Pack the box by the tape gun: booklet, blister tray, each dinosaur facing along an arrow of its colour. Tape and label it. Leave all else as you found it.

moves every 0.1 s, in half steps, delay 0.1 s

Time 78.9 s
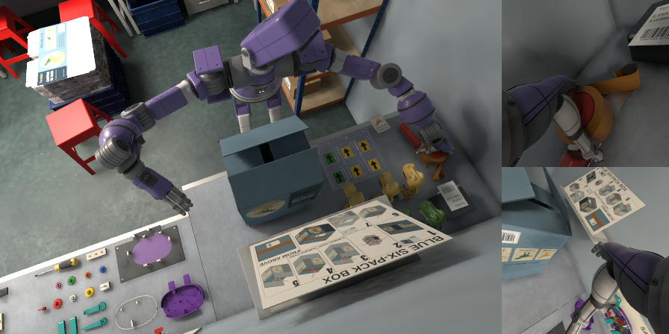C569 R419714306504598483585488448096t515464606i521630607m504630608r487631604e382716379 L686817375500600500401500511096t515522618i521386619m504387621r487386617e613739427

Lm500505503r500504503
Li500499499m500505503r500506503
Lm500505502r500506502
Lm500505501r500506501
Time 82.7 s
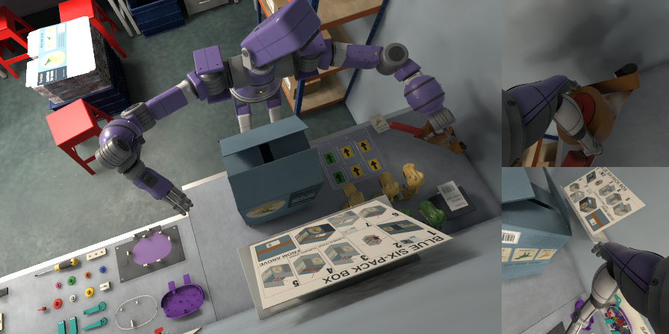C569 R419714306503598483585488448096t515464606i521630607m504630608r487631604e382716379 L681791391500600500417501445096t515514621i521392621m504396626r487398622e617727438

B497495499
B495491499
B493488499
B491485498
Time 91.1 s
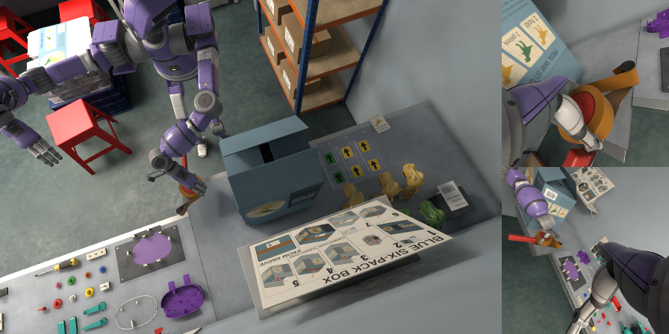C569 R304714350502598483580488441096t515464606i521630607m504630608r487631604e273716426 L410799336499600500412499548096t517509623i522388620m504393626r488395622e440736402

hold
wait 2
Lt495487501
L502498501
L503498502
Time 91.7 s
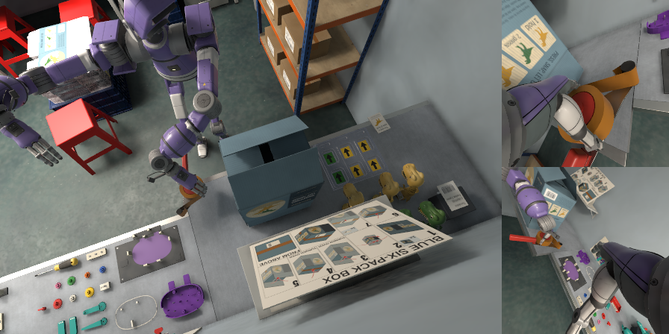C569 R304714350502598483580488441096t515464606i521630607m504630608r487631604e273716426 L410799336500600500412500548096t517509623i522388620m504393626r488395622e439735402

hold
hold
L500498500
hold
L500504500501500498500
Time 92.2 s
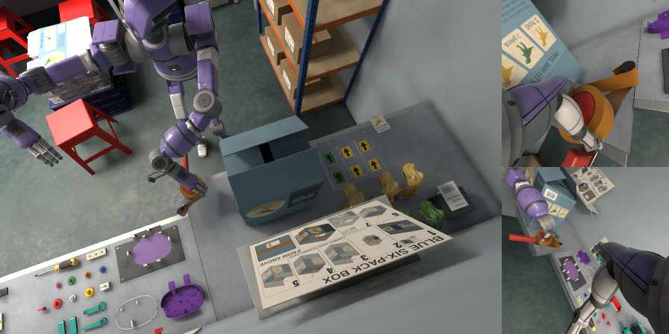C569 R304714350502598483580488441096t515464606i521630607m504630608r487631604e273716426 L410799336500600500412500548096t517510623i522388620m504393626r488395622e440736402

L502516501503500499500
L503534499506502499500
L503550499506504499500
L503558499504504498500
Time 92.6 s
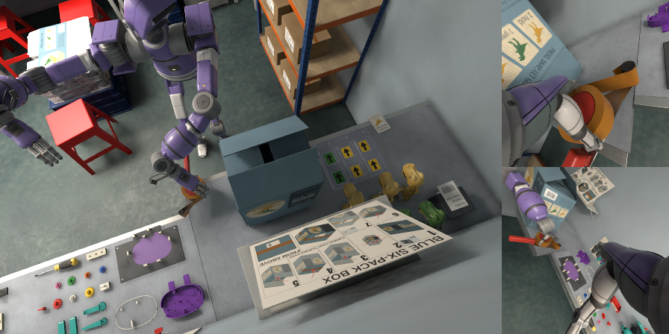C569 R304714351502598483580488441096t515464606i521630607m504630608r487631604e273716426 L411805336501600502413499548096t517510623i522388620m504393626r488395622e438738402

L504550501504502498500e484542509
L502536501e487538508
L502524501e491526506
L501510498
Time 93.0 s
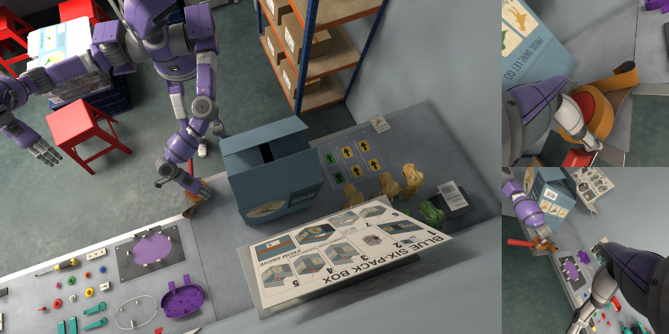C569 R304715350502598483580488441096t515464606i521630607m504630608r487631604e273716426 L412815336502600505413499550096t517510623i522388620m505393626r488395622e434746404

L500506500
hold
hold
hold
L500502500t497493501i499511504m500510501r501503501
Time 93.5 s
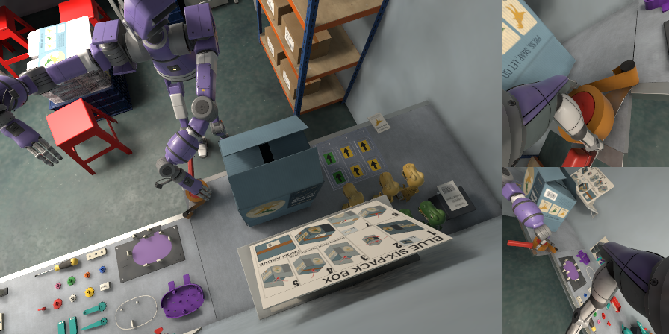C569 R304714351502598483580488441096t515464606i521630607m504630608r487631604e273716426 L412817336502600504413500550096t517510623i522388620m505393626r488395622e434748405

Lt500499500i500500501m500500501r500500501
Lt500501500i500499500m500499500r500499500
Lt500502499i500501500m500499499r500499500
Lt499502499i500501499m500499498r500499499
Lt499501499i500500499m500497498r500498498
Lt498508496i499491493m500489492r501490494
Lt501519489i499485488m500486489r500482488
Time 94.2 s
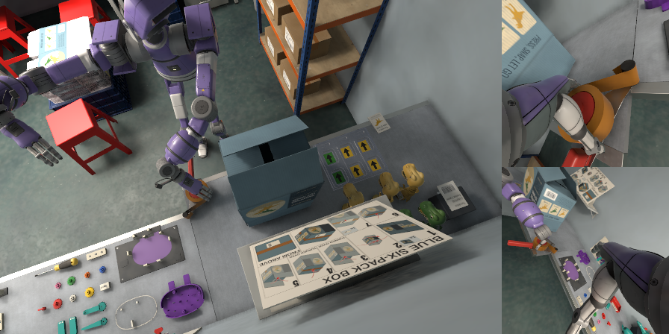C569 R304714351502598483580488441096t515464606i521630607m504630608r487631604e273716426 L412817336502600505413499550096t518514621i522384618m505389624r488392620e433748405

Lt497522484i499488490m500486488r500482487
Lt497514488m499490491
Lt498505494m499493494r500492494
hold
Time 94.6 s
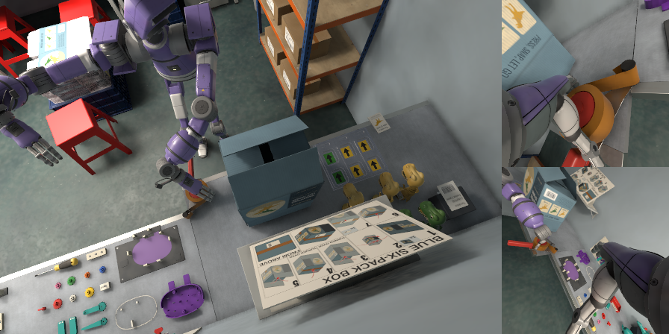C569 R304714351502598483580488441096t515464606i521630607m504630608r487631604e273716426 L412817336502600505413499550096t515536606i521371607m504373610r488373607e433748405

hold
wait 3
L500496500
L500488500
L500474500
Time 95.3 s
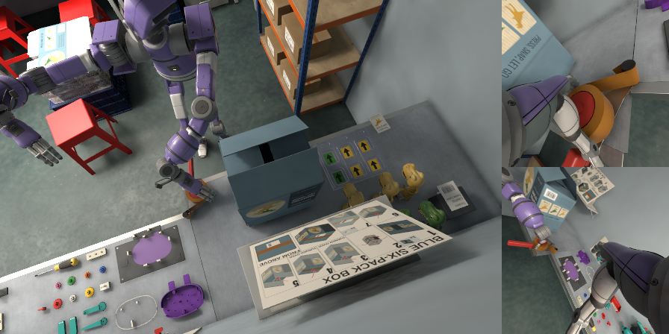C569 R304714351502598483580488441096t515464606i521630607m504630608r487631604e273716426 L412817336502600505413499550096t515536606i521371607m504370608r488369605e433748405

L500458500
R500502500 L500442500500502500500
R499504502502500501500 L499426502500504500500
R497512505504498505500 L497414505498508499500
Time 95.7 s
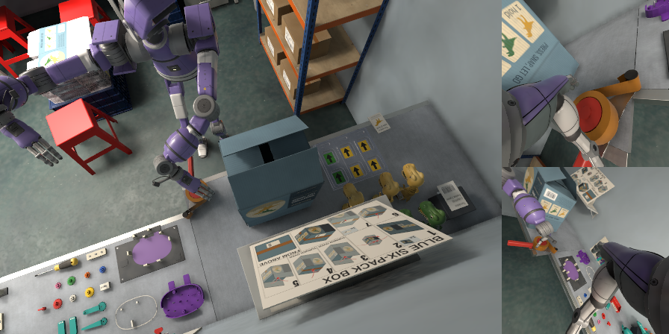C569 R304715351502598483580488441096t515464606i521630607m504630608r487631604e273716426 L411808336502600504413499550096t515536606i521371607m504370608r488369605e437744404

R494524508508498510500 L494406508498516499500e539448495
R492536512510498514500 L492398512496524499500e545442497
R492544516512496518500 L493392514496530499500e549440502
R489552519516496520500 L489388517496536499500e548440503
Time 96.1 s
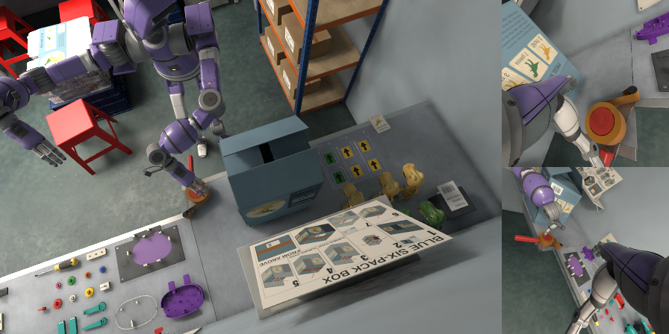C569 R302719352496599488581496442096t515464606i521630607m504630608r487631604e272717427 L410787338503600501420501560096t515536606i521371607m504370608r488369605e446733402

R489554517517496521500 L489388517494536498500e542442506
R489560517519496522500 L489384517494538498500e537438510
R492562516518496519500 L489384517494538498500
R490566515518496519500 L488386518494536498500
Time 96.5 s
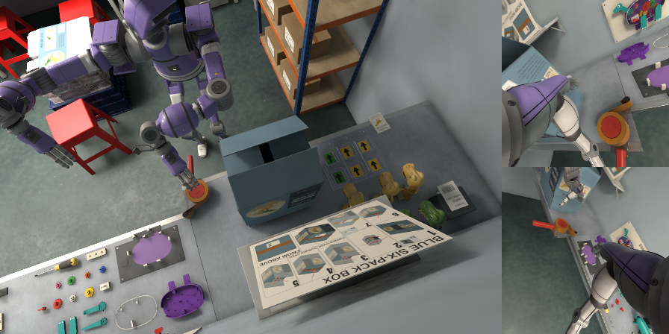C569 R299732357480598500582517445096t515464606i521630607m504630608r487631604e272718427 L408762341504600495440506580096t515536606i521371607m504370608r488369605e455720404

R490570515520496521500 L489384517494536498500
R490568515519496522500 L489386517494538498500
R490570515519496522500 L489384517494538498500e519444518
R492566516520496521500 L489388517494536498500e513442521
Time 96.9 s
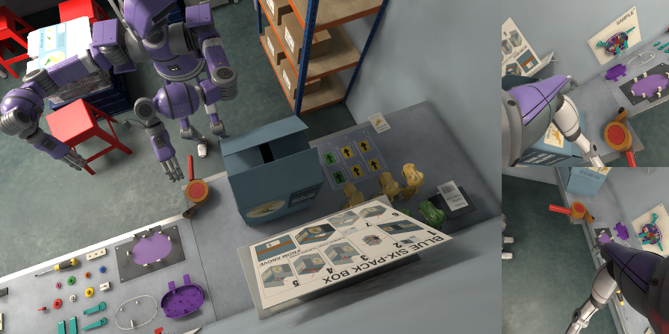C569 R296747361465593513579537451096t515464606i521630607m504630608r487631604e272721427 L405736345503599489465511593096t515536606i521371607m504370608r488369605e461708407

R492568516520496521500 L489386517494536498500
R491564513518496519500 L492394516496534499500
R492558512515496517500 L491400513496532499500
R493548510512496515500 L492422512496526499500
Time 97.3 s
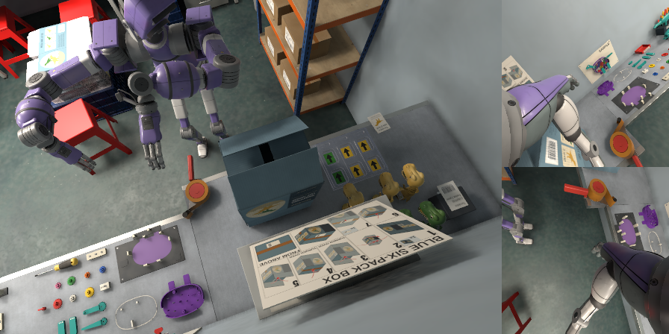C569 R294761365450583525573555460096t515464606i521630607m504630608r487631604e273725425 L403712348501599484491516598096t515536606i521371607m504370608r488369605e463697411

R496530507508498510500 L494448508496518499500
R498518503506500506500 L497470505497510501500
L499488502
R500502500
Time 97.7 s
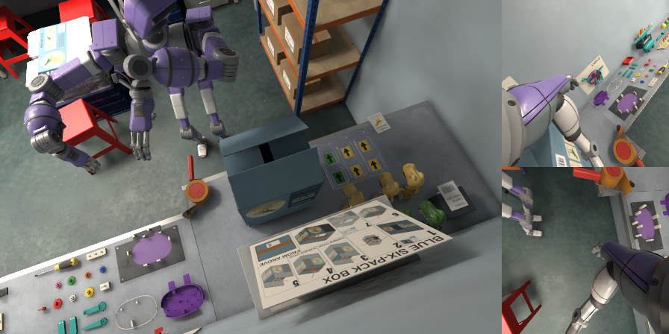C569 R292768366443577530569564466096t515464606i521630607m504630608r487631604e274727424 L402699350498598482506518598096t515536606i521371607m504370608r488369605e463693413

hold
hold
B500501500
B501503500
B502507501
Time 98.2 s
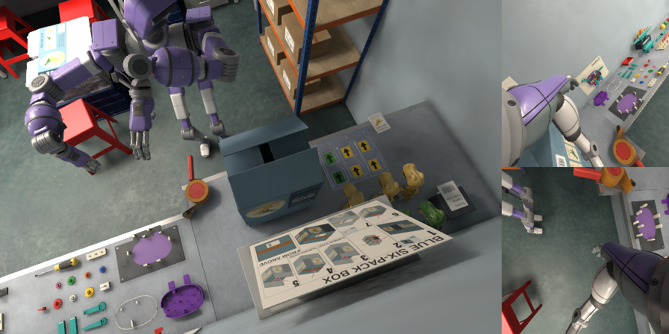C569 R293769367443577530569564466096t515464606i521630607m504630608r487631604e274727424 L402699350498598482506518598096t515536606i521371607m504370608r488369605e463693413

B503510501
B504514501
B505517502
B506520503
